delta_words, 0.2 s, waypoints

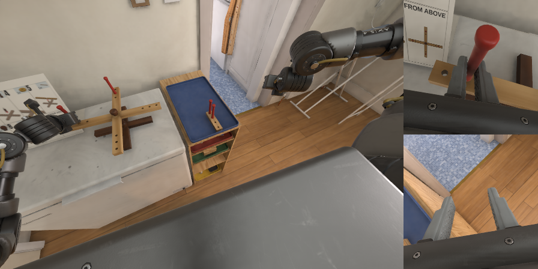R 312 404 523, 15 67 73, 98 0 -20, 46. L -582 482 405, -34 59 73, 91 0 42, 12. Base. Head -19 57. Camera 1484, 0 84 55, 100 0 0

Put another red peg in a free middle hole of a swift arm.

R right 0 L down 3 tipaway 0 close 12 B499500500 E501500
